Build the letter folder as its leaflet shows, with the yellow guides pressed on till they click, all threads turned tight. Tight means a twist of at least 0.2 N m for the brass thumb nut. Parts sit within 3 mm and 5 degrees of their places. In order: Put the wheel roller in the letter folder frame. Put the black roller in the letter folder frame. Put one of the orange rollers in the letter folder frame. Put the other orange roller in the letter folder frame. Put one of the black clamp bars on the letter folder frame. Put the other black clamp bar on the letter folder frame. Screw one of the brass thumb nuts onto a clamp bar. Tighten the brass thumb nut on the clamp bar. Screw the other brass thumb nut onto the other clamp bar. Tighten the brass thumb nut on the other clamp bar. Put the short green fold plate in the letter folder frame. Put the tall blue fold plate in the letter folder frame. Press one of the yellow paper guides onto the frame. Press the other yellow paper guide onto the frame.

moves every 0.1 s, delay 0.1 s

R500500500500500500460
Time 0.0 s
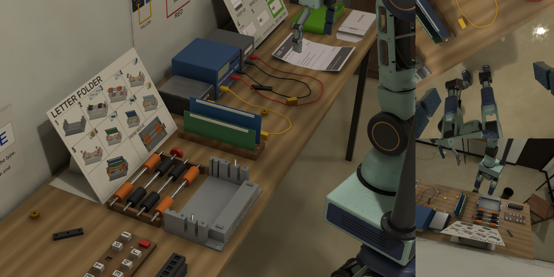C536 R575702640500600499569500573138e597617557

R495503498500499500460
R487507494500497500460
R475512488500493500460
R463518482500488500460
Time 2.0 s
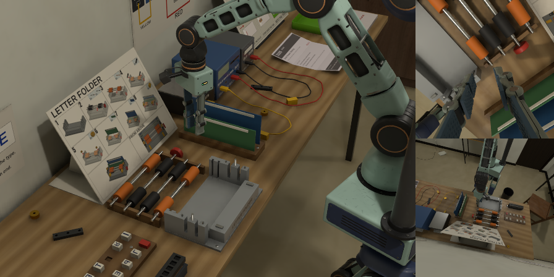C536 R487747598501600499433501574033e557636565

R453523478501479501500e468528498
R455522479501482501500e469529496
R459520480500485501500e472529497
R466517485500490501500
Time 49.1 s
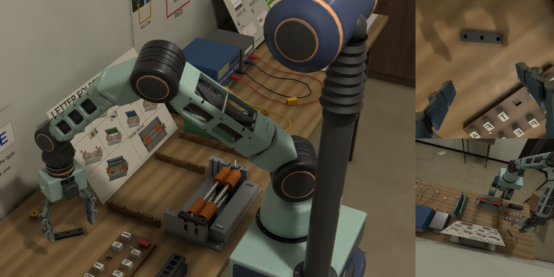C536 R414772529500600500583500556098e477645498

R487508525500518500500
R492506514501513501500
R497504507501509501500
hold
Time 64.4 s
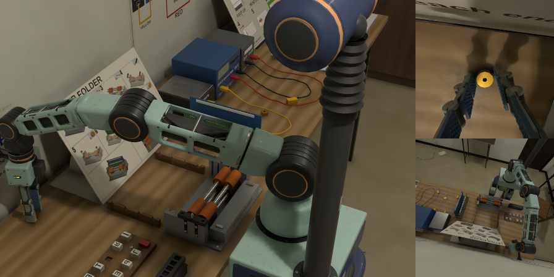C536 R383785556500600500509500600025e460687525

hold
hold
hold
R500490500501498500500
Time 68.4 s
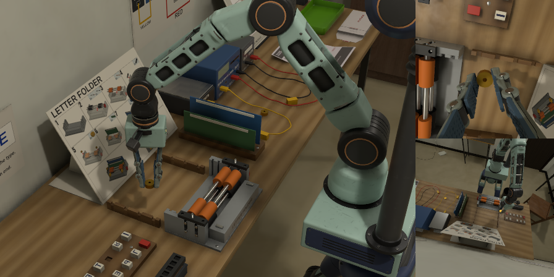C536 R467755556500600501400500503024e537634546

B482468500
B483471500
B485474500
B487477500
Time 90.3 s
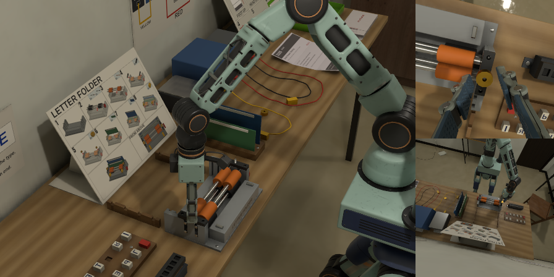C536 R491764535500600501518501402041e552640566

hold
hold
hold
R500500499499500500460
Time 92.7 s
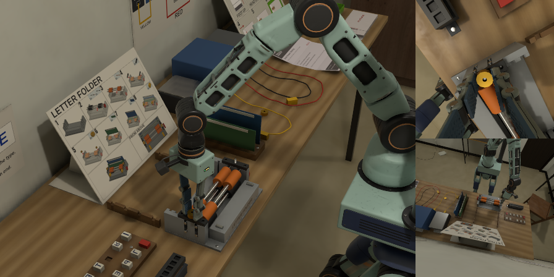C536 R491764535500600500442500581024e554634541

R500501499500556499500
R500501500500555500500
R500501500500556500500
R500501500500556500500
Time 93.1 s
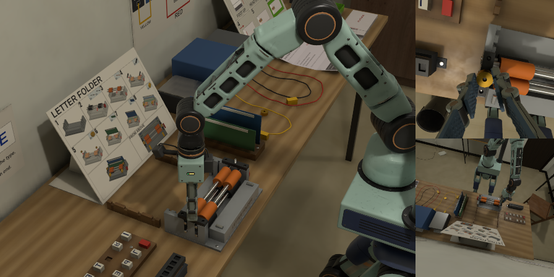C536 R491764535500600500522500597024e555634533

R500501500500556500500
R500501500500556500500
R500501500500556500500
R500501500500556500500e500505479
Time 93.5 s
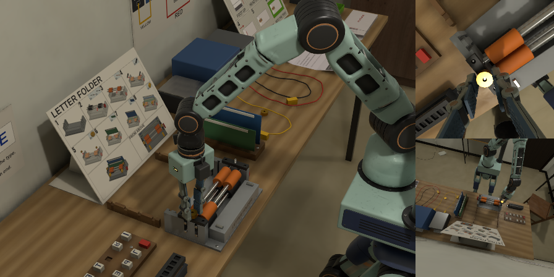C536 R491764535500600500583500556024e555635528

R500501500500556500500
R500501500500556500500
R500501500500556500500
R500501500500556500500
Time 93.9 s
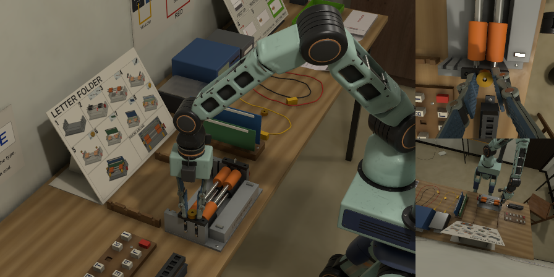C536 R491764535500600500594500465024e555638518

R500502500500556499500
R500502500500555499500
R500502500501556499500
R500502500501556500500
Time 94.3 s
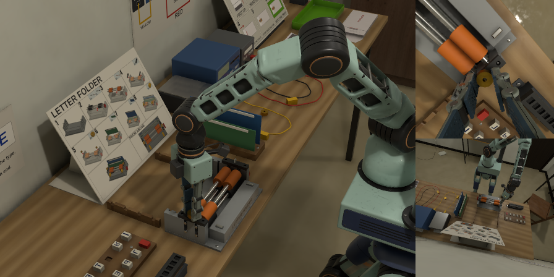C536 R491764535500600500534500406024e555641509

R501502500500555500500e500513477
R500502500500543500500
R500502499501520499500
hold
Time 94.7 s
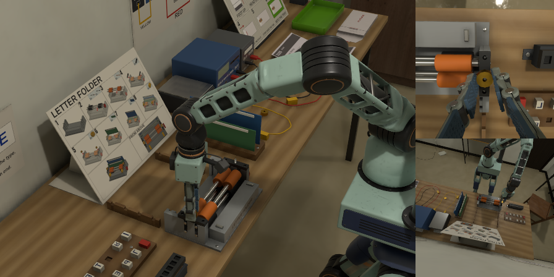C536 R491764535500600500475500403024e556645502

R500502500500500500500
hold
hold
R500502500500499500516
hold
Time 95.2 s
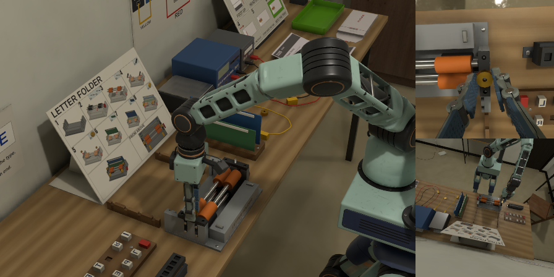C536 R490764535500600500475500403025e556645502

hold
R501500500
hold
hold
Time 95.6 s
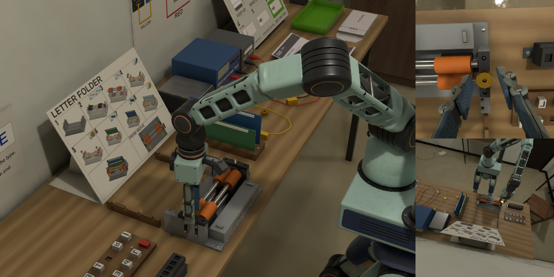C536 R491765535500600500475500403040e556645502

R500500500500488500500
R500500500500466500500
R500500501500451500500
R500500500500446500500
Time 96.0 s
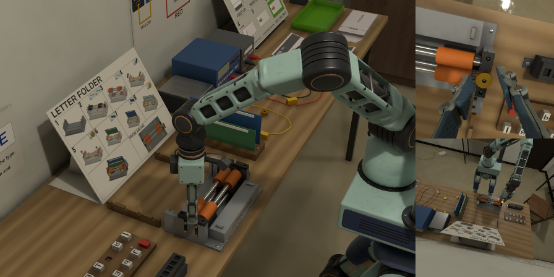C536 R491765535500600500519500402041e555642507

R499499500500446500500
R500499500500446500500
R500500500500446500500
R500500500500446500500
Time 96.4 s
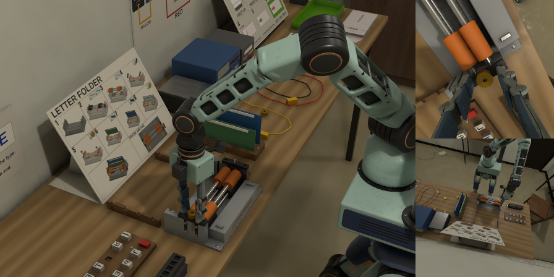C536 R491765535500600500585500448040e555638515

R500500500500447500500
R500500500500446500500
R500500500500446500500
R500500500500446500500
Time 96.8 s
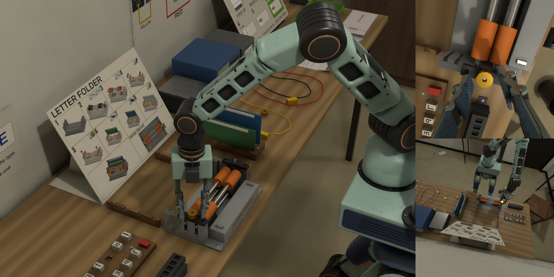C536 R491765535500600501596500527040e555636523

R500499500500447500500
R500500500500446500500
R500500500500446499500
R500500500500446499500
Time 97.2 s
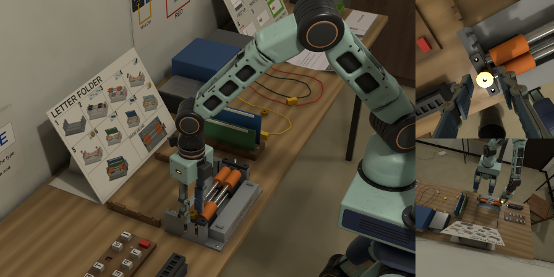C536 R491765535500600501546499589040e555635531

R500500500500446500500e499499514
R500500500500446500500
R500500500500447500500
R500500500500447500500
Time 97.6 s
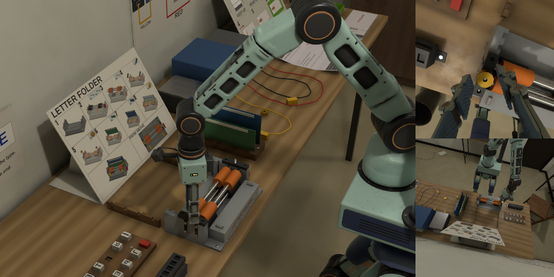C536 R491765535500600501467500594040e554634538

R500500500500446500500
R500500500500446500500
R500500500500447500500
R500500500500446499500
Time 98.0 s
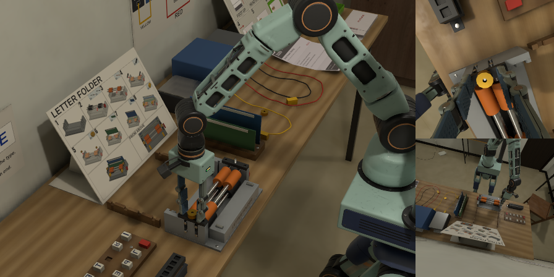C536 R491765535500600500408500539040e554635546

R500500500500447500500
R500500500500446500500
R501500500500446500500e499503515
R500500500500447500500
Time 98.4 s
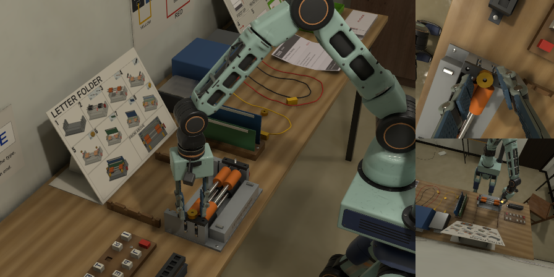C536 R491765535500600500409500460040e553636553

R500500500500458500500
R500500501500480500500
hold
hold
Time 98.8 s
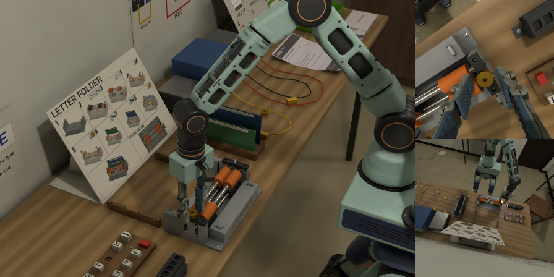C536 R491765535500600500430501428041e553637556

R500500500500500500460
hold
hold
hold
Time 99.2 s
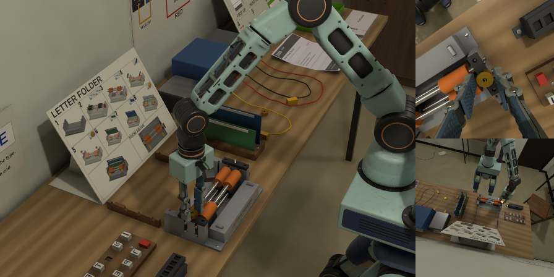C536 R491765535500600500430500428025e553637556

R500500500
hold
R500500500500504500500
R500500500500524500500
